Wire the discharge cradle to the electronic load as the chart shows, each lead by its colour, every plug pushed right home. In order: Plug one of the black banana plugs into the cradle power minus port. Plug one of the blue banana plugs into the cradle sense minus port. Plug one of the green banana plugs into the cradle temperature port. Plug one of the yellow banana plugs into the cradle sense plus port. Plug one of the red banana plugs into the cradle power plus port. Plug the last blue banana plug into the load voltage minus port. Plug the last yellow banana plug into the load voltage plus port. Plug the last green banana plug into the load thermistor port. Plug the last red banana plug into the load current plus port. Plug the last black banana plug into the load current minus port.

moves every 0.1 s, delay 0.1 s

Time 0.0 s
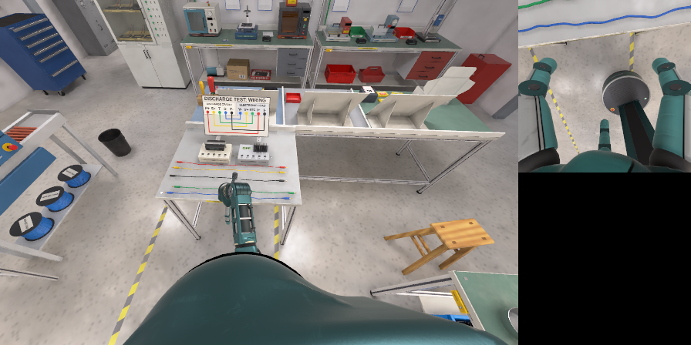C552 R470694351499600510577507436148t500416653i573542653m427542653e494645270

hold
R495499498500498501500t500506500i495497500m505497500
R487497495500495503500t500512500i490494500m510494500
R477495491500491505500t500511500i490494500m510494500
R470493487500488506500t500509500i491495500m509495500
R465492484500486507500t500506500i491495500m509495500
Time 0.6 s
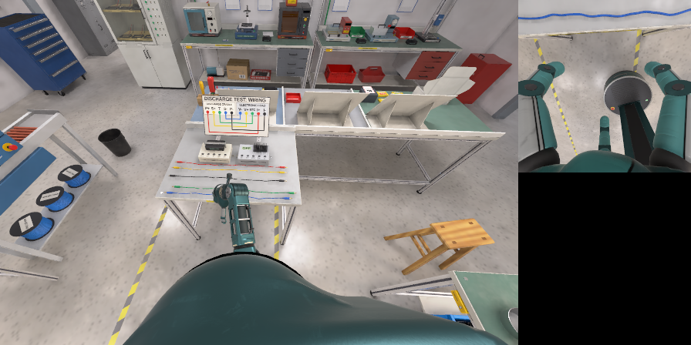C552 R463693348493599509582511444128t500428653i562536653m438536653e494645269

R463492483500485508500t500505500i491495500m509495500
R463492481500484509500t500505500i491495500m509495500
R464492480501485509500t500507500i491495500m509495500
R465492479501485509500t500508500i491495500m509495500
R467491478501485509500t500508500i490494500m510494500
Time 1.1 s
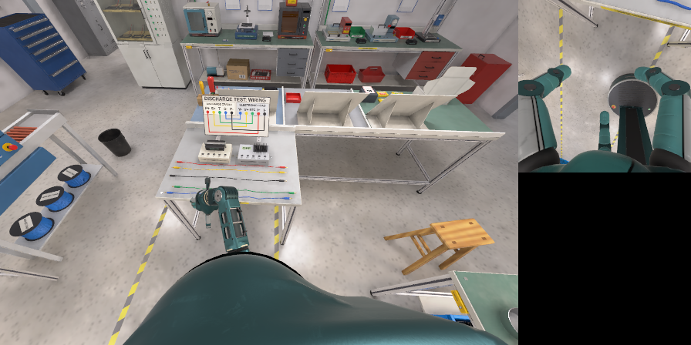C552 R442688338476597506592524470101t500437653i549528653m451528653e492646267

R468490477501485510500t500508500i490494500m510494500
R468491476501485510500t500508500i490494500m510494500
R469491475501486510500t500508500i490494500m510494500
R471491474501486511500t500509500i489494500m511494500
R473491475501486511500t500512500i489494500m511494500
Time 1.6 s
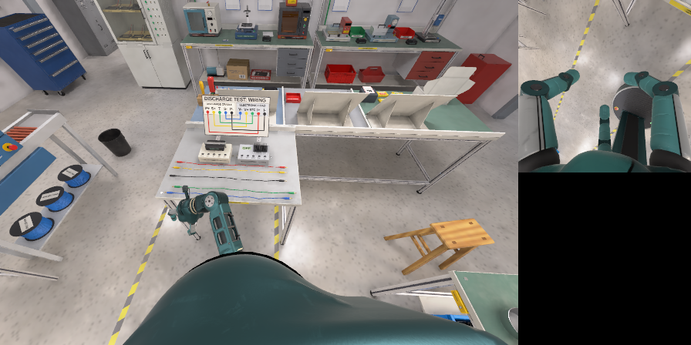C552 R424683324459591499591541496070t500450653i535520653m465520653e490646264

R476492476500488510500t500512500i489493500m511493500
R481494480500490508500t500513500i489493500m511493500
R487496486500493506500t500513499i494497499m506497499
R493497492500496503500t500513499i494497499m506497499
Rt500507499i498499499m502499499
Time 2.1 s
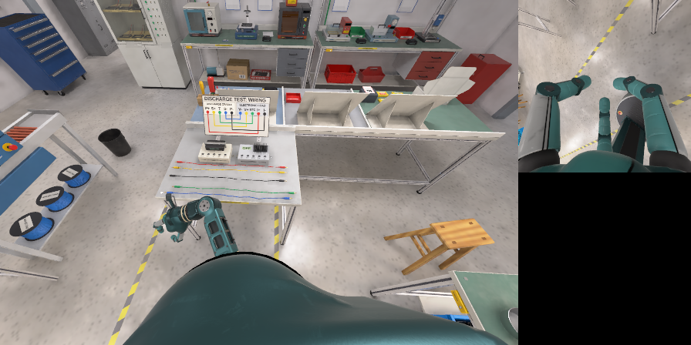C552 R414679314447584491583554513035t500470653i520512653m480512653e489646262

R499499500t500505498i489494496m511494496
Rt500501500i499499500m501499500
Rt500503501
B500500502
Rt500503501 B500500513
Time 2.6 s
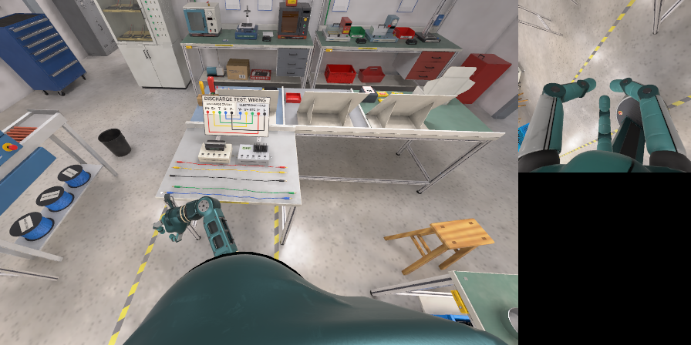C552 R413679313447584491583554513025t500477652i517510652m483510652e489646262

Rt500507496i490494495m510494495 B500500530
Rt500501500i501500501m499500501 B500500546
R499501499i502501501m498501501 B500500558
B500500564
R499500499 B500500562
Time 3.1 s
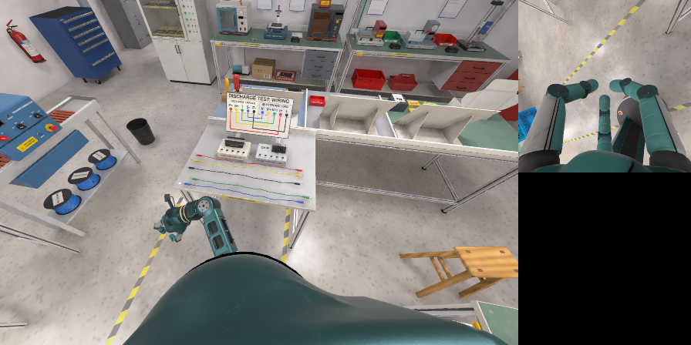C552 R413679313446584491583554513022t500479652i516509652m484509652e490646263

B500500555
B500500542
B500500525
R501500501 B501500508
R502500501 B508500500
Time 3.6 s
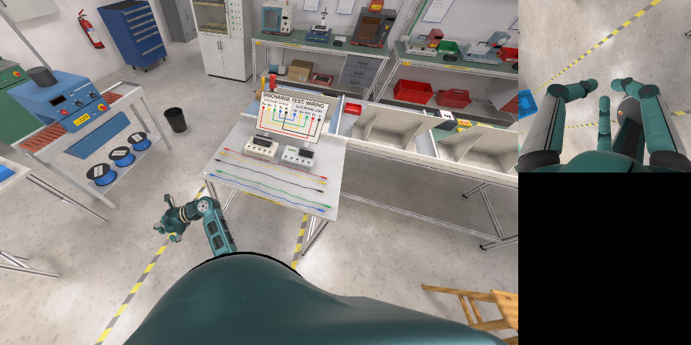C552 R413679313447584491583554513024t500479653i517510652m483510652e489646263

B517500499
B528500499
B537500499
B546500500
B553500500
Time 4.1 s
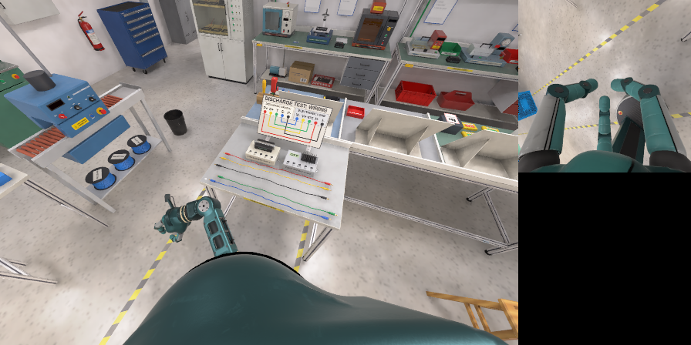C552 R413679314446584491583554514024t500479653i517510652m483510652e489647261

B559500500
B563500500
B566500501
B567500501
B567500500
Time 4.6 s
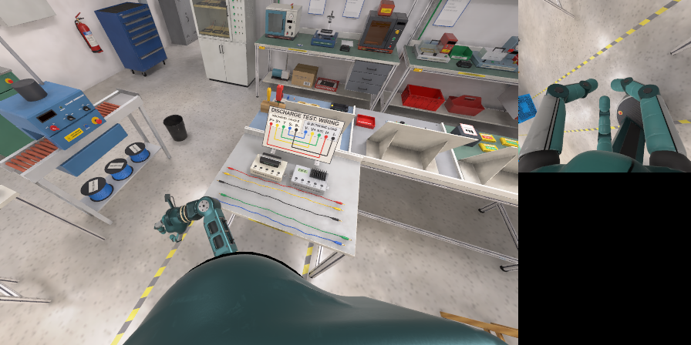C552 R413679313447584491583554513024t500479653i517510652m483510652e490646259

B566500500
B562500500
B557500500
B549500500
B542500501
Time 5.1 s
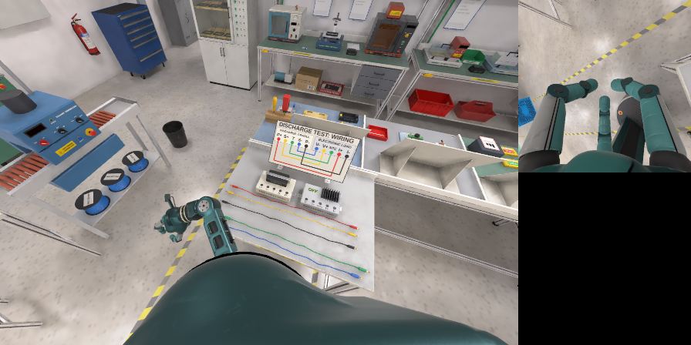C552 R413679313447584491583554513024t500479653i517510652m483510652e490646259

B533500501
B523500500
B513500500
B505500498
B500500489
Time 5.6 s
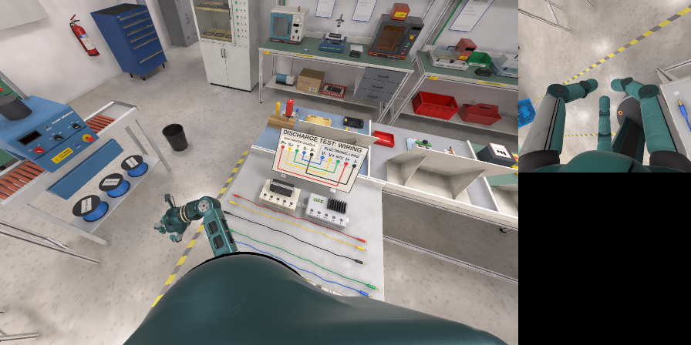C552 R414679313447584491583554513024t500479653i517510652m483510652e489646261

B499500474
B500500460
R501500502 B500500448
B500500438
R501500502 B500500431
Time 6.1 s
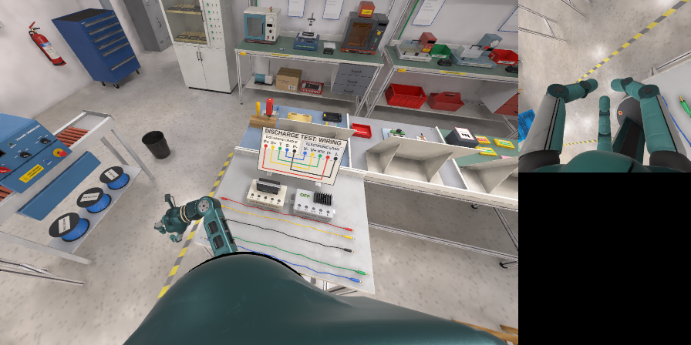C552 R414679313447584491583554513024t500479653i517510652m483510652e488646262

B500500427
B500500427
B500500430
B500500436
B500500445
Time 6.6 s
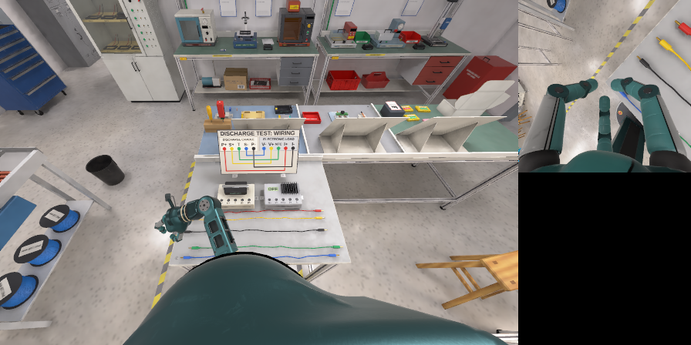C552 R414679314446584491583554513024t500479653i517510652m483510652e488646262

B500500457
R499500499 B500500471
B500500485
R499500498
R499500499
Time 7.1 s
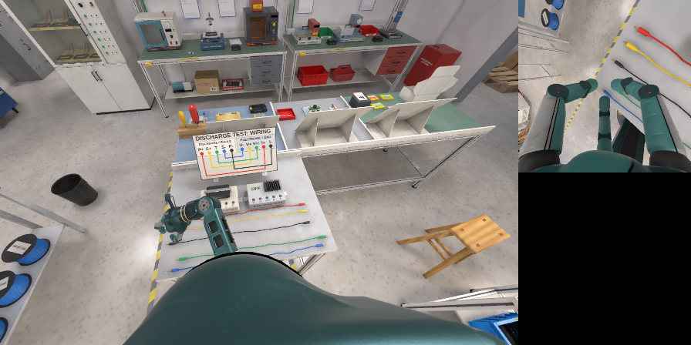C552 R413679313446584491583554513024t500479653i517510652m483510652e489646263

hold
hold
hold
R500500500
R500505500e500505500
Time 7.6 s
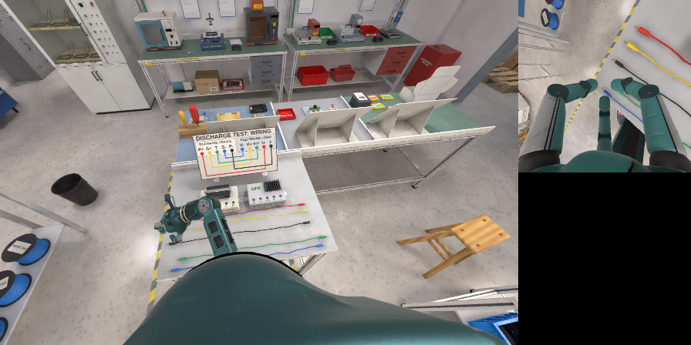C552 R413679313447584491583554513024t500479653i517510652m483510652e489646262

R500512500e500512500
R500519500e500518500
R500524500e500520500
R500525500e500521499
R500522500e500521500
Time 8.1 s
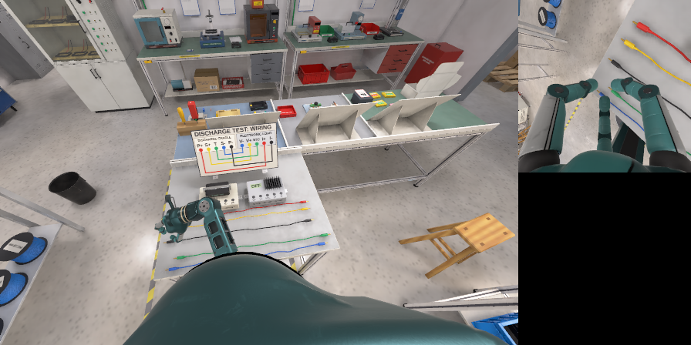C552 R413680313447584491583554513024t500479653i517510652m483510652e489645262

R500521500e500521500
R500521500e500521500
R500520500e500521500
R500520500e500521500
R500520500e500521500
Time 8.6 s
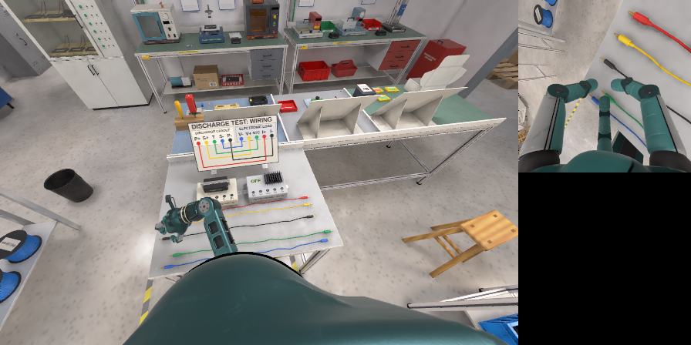C552 R413681313446584491583554513024t500479653i517510652m483510652e489645262

R500517500e500521500
R500510500e500516500
hold
hold
hold
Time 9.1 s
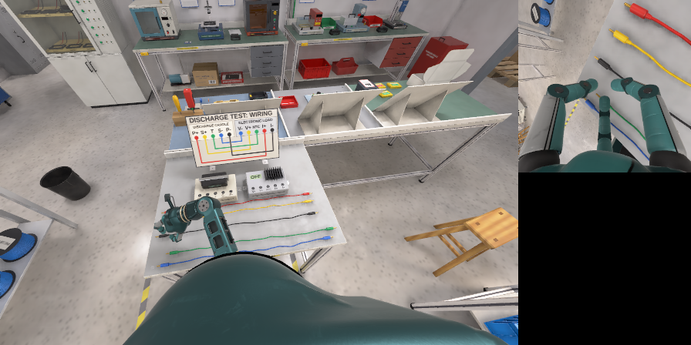C552 R413679313447584491583554513024t500479653i517510652m483510652e489647262

hold
R492508501
R483516503
R477524504
R476529505
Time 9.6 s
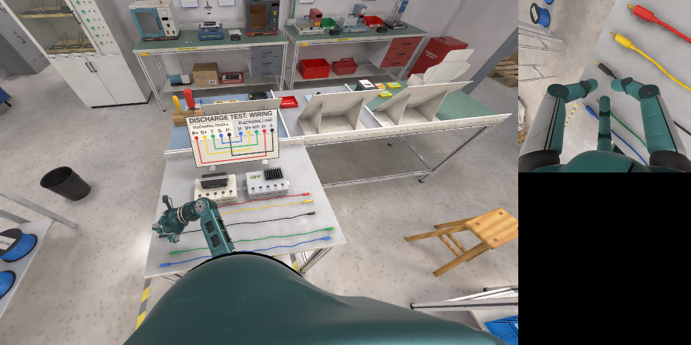C552 R408684314447584491583554513024t500479653i517510652m483510652e487646264

R484527503
R494520501
R500510500
R501504500
R501504500500500500500
